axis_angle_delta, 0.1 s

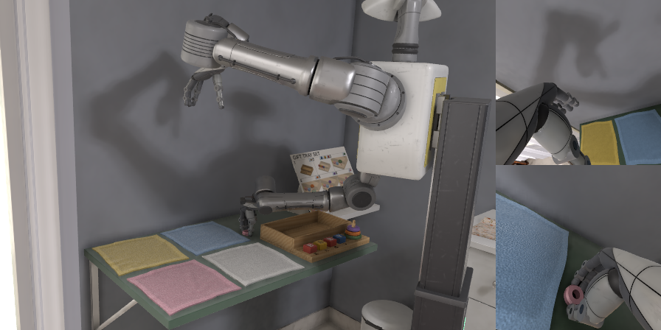R 635 -261 16, 0 0 -100, 78 -62 0, 30, tips 15 26 134, 26 72 135, 7 71 135, -11 45 62. L 675 -16 528, 0 0 -100, -100 0 0, 104, tips 9 10 133, 25 -112 135, 6 -113 135, -11 -113 131. Base. Camera -195 1266 669, 47 -86 -22, -87 -49 4

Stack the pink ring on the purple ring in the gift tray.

right position: -0.1 0.0 1.6; rotation: 0.10 0.20 0.97 0.2; gripper: 1.5; thumb: 0.2 2.0 -0.5; index: -0.1 -1.1 -0.3; middle: -0.1 -0.8 -0.3; ring: 0.0 0.1 -0.2
left position: 0.0 0.0 0.0
base: 0.0 0.0 0.0
